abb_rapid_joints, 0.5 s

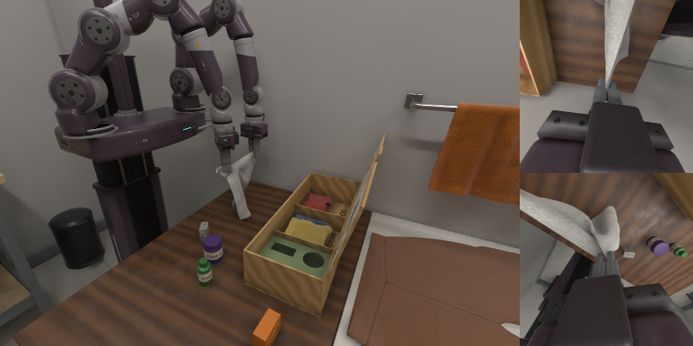R joints -45 34 14 111 1 19 -4, 313 71 214, 1 2 -100, 74 -67 -1, 5. L joints 14 9 46 114 0 10 -103, 314 251 202, 1 0 -100, -100 0 -1, 7. Torso joints 846. Base. Camera 793 -530 532, -46 79 -41, 87 50 -1
T_ROB_R: MoveAbsJ [-45.4,34.3,14.1,111.4,1.2,19.3,-3.8], vmax, fine, tool0;
T_ROB_R: g_MoveTo 5.4;
T_ROB_L: MoveAbsJ [13.6,9.4,46.4,113.9,-0.4,9.8,-103.2], vmax, fine, tool0;
T_ROB_L: g_MoveTo 6.7;
Set_torso [846.1];
Set_base [0.0,0.0,0.0];

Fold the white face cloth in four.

T_ROB_R: MoveAbsJ [-39.8,44.2,12.7,100.3,-0.6,21.9,-7.8], vmax, fine, tool0;
T_ROB_R: g_MoveTo 4.0;
T_ROB_L: MoveAbsJ [11.2,21.9,44.4,100.3,-0.3,12.6,-101.0], vmax, fine, tool0;
T_ROB_L: g_MoveTo 3.7;
Set_base [-0.1,0.1,0.0];
